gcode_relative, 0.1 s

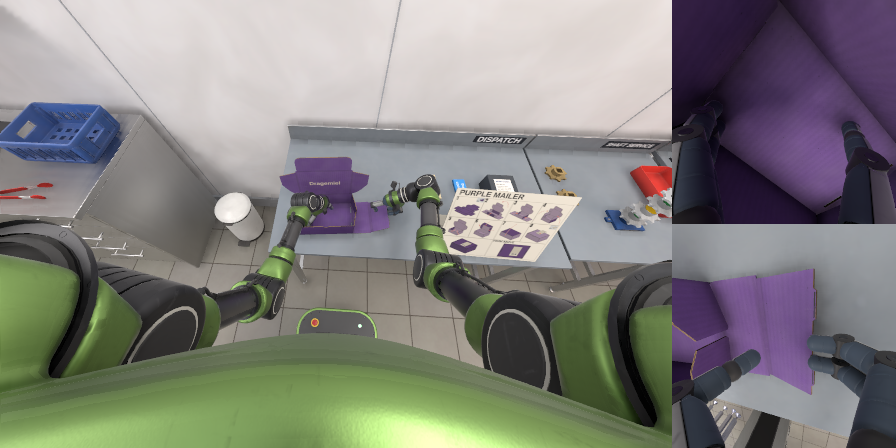R 593 -166 55, 6 27 -96, 11 -96 -26, 46, tips 0 -32 130, 12 30 130, -12 31 130. L 570 112 17, 7 9 -99, 70 -71 -1, 126, tips 0 75 146, 12 -74 147, -12 -74 147. Base. Camera 94 3 916, 44 3 -90, 7 -100 0

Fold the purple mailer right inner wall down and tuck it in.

T1 G91 G1 X0.4 Y-3.8 Z-5.3 A-0.9 B0.5 C-0.2 S45.5
